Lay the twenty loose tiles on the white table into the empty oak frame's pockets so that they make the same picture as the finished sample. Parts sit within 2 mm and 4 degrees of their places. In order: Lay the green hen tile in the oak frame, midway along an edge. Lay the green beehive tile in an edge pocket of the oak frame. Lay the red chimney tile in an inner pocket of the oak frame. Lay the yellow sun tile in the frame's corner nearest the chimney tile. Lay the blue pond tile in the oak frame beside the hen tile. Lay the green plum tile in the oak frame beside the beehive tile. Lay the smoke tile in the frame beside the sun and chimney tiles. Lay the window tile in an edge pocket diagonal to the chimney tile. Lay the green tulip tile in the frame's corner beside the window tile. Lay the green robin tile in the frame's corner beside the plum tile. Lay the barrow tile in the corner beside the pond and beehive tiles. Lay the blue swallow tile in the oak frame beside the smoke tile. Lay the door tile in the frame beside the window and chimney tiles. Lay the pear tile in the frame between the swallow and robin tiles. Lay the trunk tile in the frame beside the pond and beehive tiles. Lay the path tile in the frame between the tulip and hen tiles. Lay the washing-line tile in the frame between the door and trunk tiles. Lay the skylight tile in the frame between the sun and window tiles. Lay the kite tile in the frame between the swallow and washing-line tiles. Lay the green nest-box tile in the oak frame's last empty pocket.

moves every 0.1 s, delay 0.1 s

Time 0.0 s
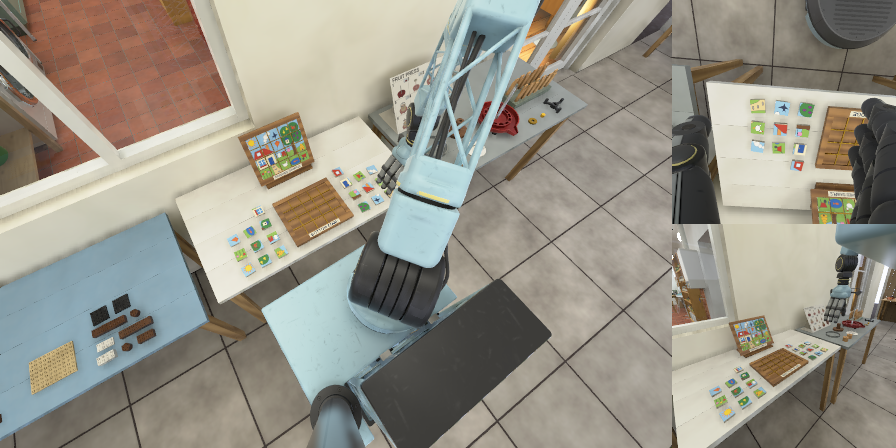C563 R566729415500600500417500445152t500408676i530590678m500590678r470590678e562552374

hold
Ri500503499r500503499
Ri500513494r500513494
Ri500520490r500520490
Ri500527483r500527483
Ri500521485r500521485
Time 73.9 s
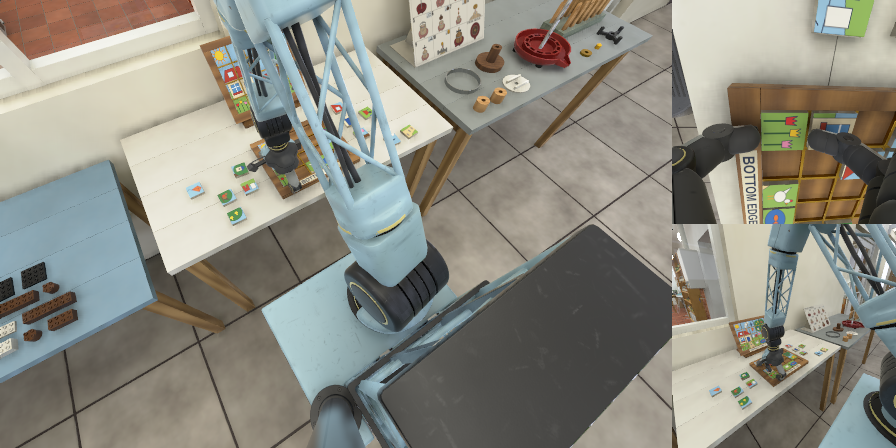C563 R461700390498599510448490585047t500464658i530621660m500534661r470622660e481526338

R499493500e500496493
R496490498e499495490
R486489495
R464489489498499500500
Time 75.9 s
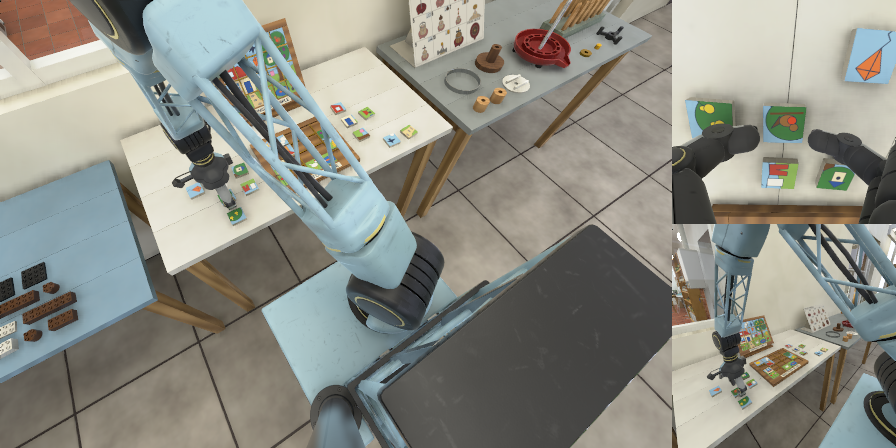C563 R413700375498600504445496583047t500464658i530623658m500534660r470624657e456535325

R500508500t500504500m500495500
R500505500
Rm500495500
Rt500505500m500496500
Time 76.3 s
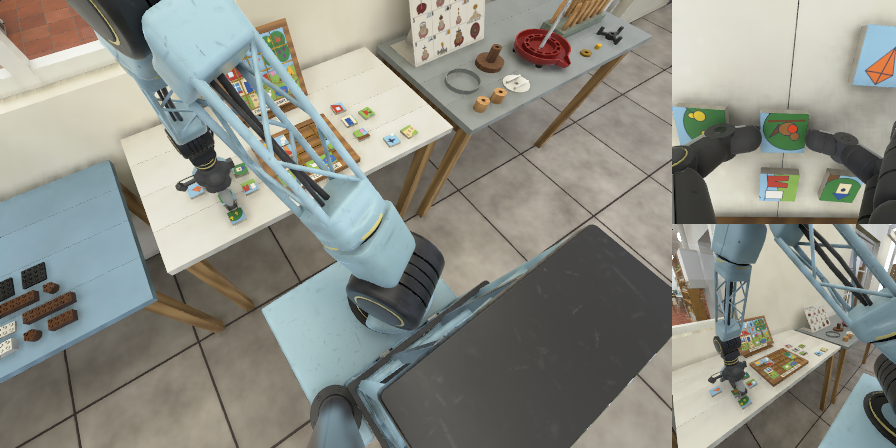C563 R413704375498600504445496583041t500466658i530620661m500530660r470624657e454537327

Rt500502499i500504496m500498499r500499501
Rt500504499i500501500m500495498r500493506
R500500500t500503499i500497502m500496498
R500495500i500496503r500492506
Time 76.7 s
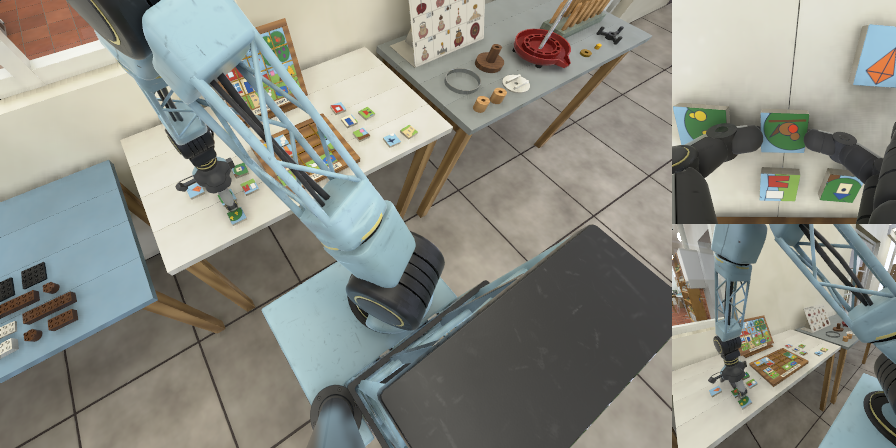C563 R413704375498600504445496583039t500467658i530618663m500530660r470620661e454537327

R500490501500499500500t500502499i500494504m500497499r500492506
R503483503500498500500i500494504r500493505
R508480508500495500500r500494504
R521481522501488500500i500497502
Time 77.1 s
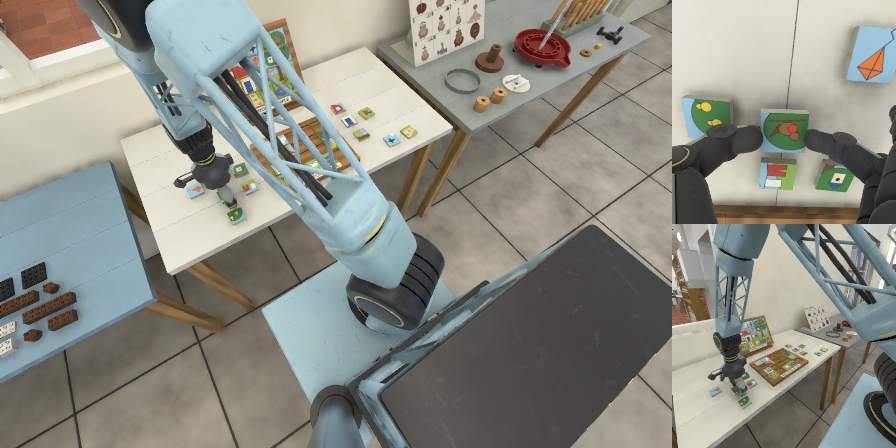C563 R414699375498600504443496582039t500467658i530612667m500530660r470612667e456534326

R534484536502480500500i500499501r500499500
R540490543502477499500m500498499r500501499
R539495542501477499500i500501499r500502499
R537499540501478500500r500502499
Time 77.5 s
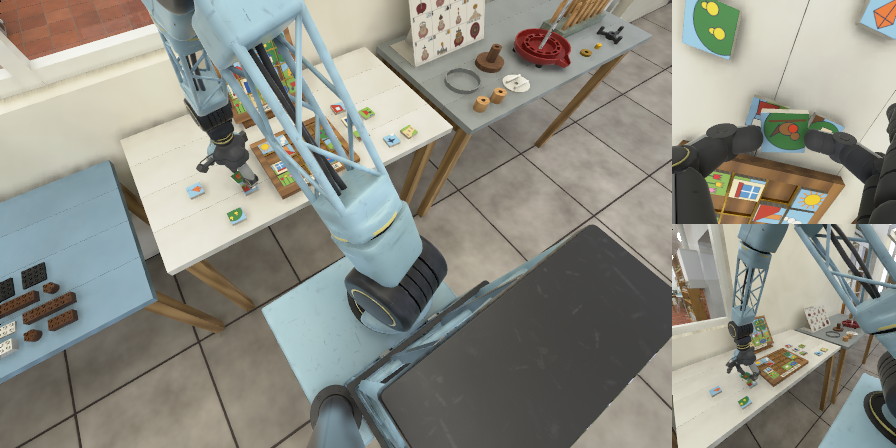C563 R429694392497600505420494559039t500467658i530610668m500530660r470611668e471530336

R537500539502478500500
R537500538502479500500i500502499
R535500537502479501500r500501499e529503525
R535500538502480501500e530504524
